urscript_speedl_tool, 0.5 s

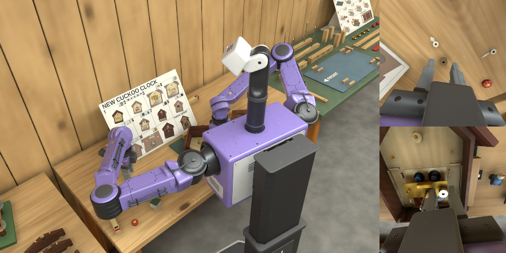R 81 1120 1216, 0 100 0, 67 0 74, 26. L -314 1137 1062, 0 100 0, -13 0 -99, 34. Base. Camera 2031, -3 64 77, 100 5 0

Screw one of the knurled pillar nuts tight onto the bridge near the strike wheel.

speedl(in_tool([0.000, 0.002, 0.000, 0.00, 0.00, -0.27]), a=5) # right
rq_move(255) # right
speedl(in_tool([0.000, 0.000, 0.000, 0.00, 0.00, 0.00]), a=5) # left
rq_move(162) # left
set_base([0.000, 0.000, 0.000])
